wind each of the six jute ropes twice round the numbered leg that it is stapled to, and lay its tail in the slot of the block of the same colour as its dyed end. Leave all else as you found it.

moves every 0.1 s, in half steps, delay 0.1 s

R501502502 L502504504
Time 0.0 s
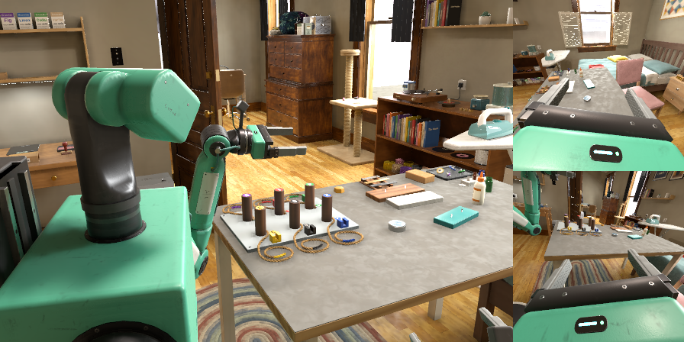C518 R572617396496507600595468506110e508675326 L523568521597507521520519404110e444653522

R501498502 L502500504
R503490503e497488497 L502490504e501480506
R503476503e496474495 L503476501e502468504
R501464502e496462495 L503464501e502456504
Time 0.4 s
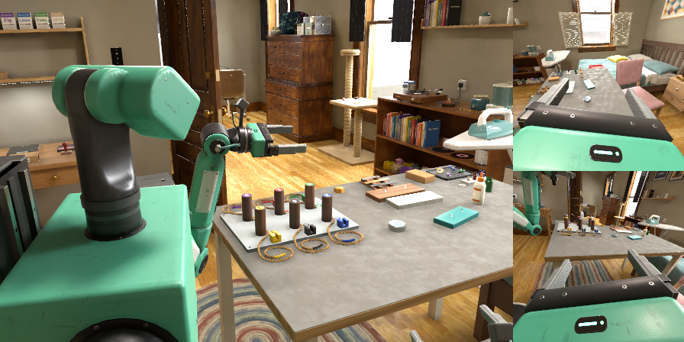C518 R572615396496507600594468506110e509674326 L523566521597507521520519404110e444652522

R501456502e500458496 L501456502e502446510
R501452502e503456497 L502452504e502442514
R502456504e500458496 L502458504e502448510
R503460503e498460496 L503462503e502452504
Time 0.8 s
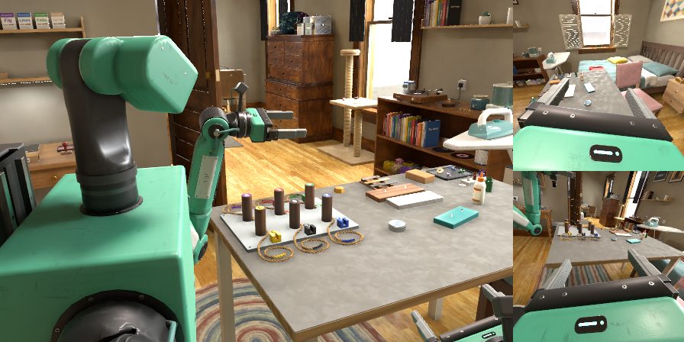C518 R572605396496507600594468506110e509665326 L523555521597507521520519404110e445642523

R503462501e496460495 L502464504e502454504
R503462501e496460495 L502462504e500454504
R501462502e496460495 L502462504e500454504
R502462504e496460495 L503462503e502454504
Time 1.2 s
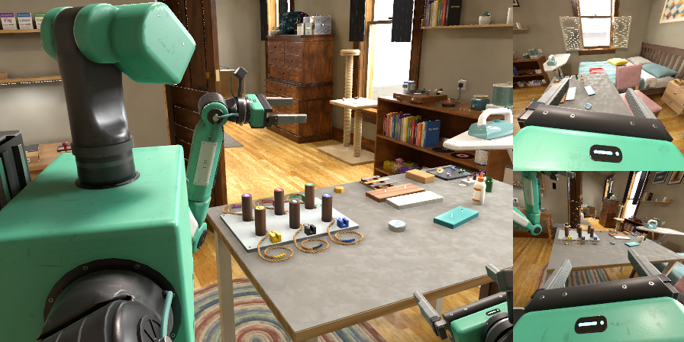C518 R572596396496507600594468506110e509656326 L523547521597507521520519404110e445632523

R502460504e497460497 L503462503e502452504
R503460503e498460496 L502462504e501452506
R503462501e498462494 L502462504e500454504
R501464502e496462495 L502466504e501456502
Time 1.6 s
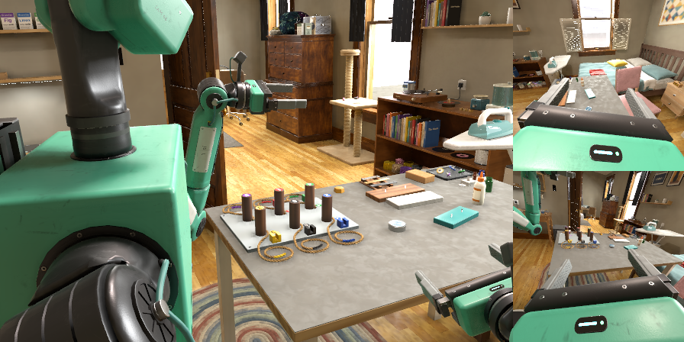C518 R572587396496507600594468506110e510647326 L523537521597507521520519404110e445623524

R501466502e494462496 L503468503e500458500
R502472504e489464496 L503472503e500464496
R503484503e489474494 L502484504e499476494
hold
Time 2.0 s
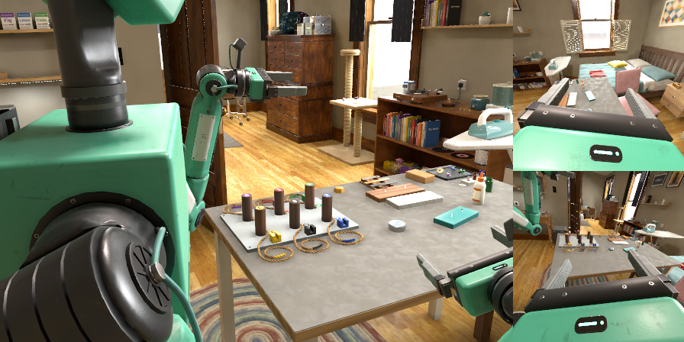C518 R572580396496507600594468506110e509639326 L523530521597507521520519404110e445616523

hold
L503502503
hold
hold
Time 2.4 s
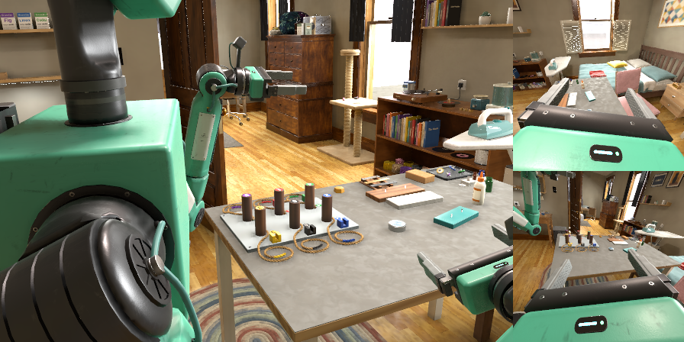C518 R572580396496507600594468506110e508637326 L523530521597507521520519404110e444615522

B500501500
B498505501
B496512503
B494519504
B492525506
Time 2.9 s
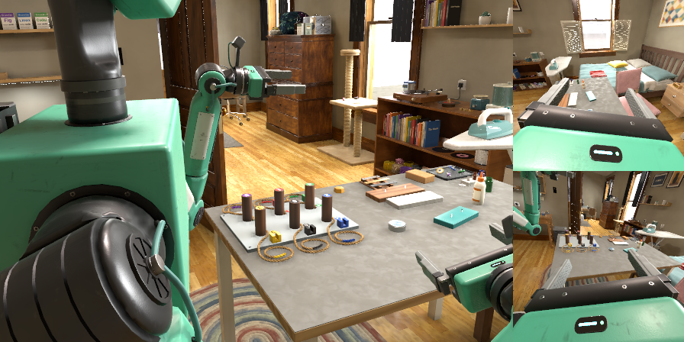C518 R571580398496506600595468506110e507637328 L522530523597507522520520404110e443615524

B489532508
B487539509
B486544510
B484549511
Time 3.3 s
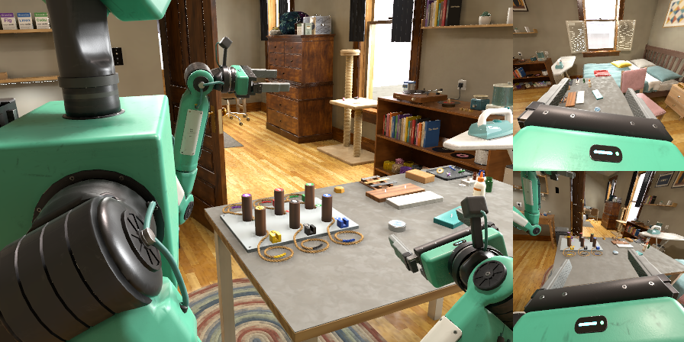C518 R564580414494507600594468508110e502637342 L512530538597507524522519404110e433615536

B482553512
B481559513
B480562514
R502502504 B478565515
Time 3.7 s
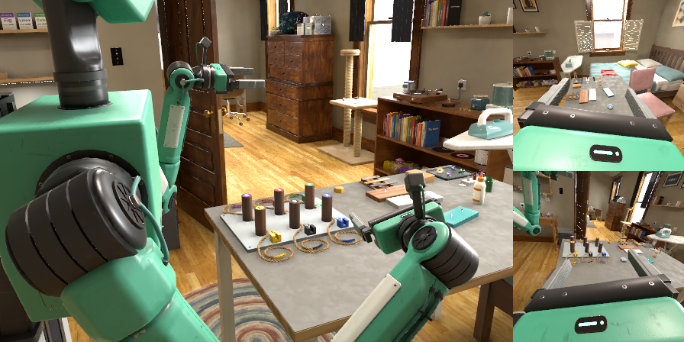C518 R552580440490507599594468511110e493637366 L496530562596507527525519405110e417615558

B478566516
B477569516
B477570516
B477569516
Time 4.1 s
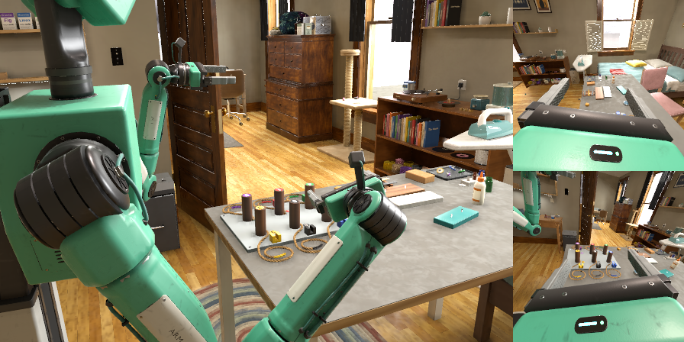C518 R536579472486507599593468516110e480637396 L474530591595507532530520407110e395615584

B477568516
B478567516
B479566517
B481563516
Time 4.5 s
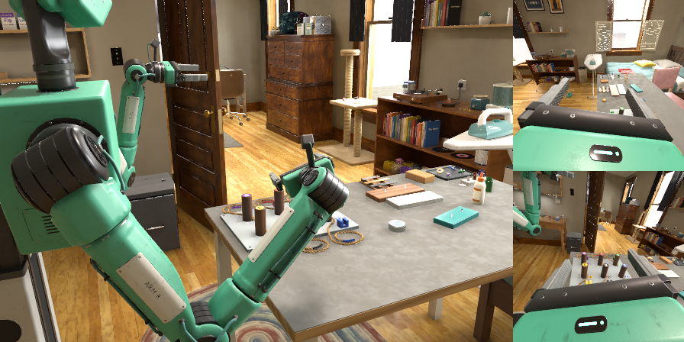C518 R516579505481507598592467520110e465637425 L448530621593507536534519408110e372615609

B482559513
B483554511
B483549511
B484544510
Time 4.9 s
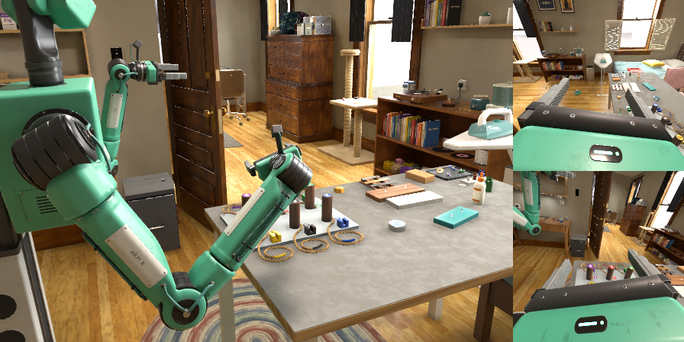C518 R501580533477507597592468524110e452637451 L428531647591507540538519409110e351614632

B486539509
B489534507
B492527506
B494520505
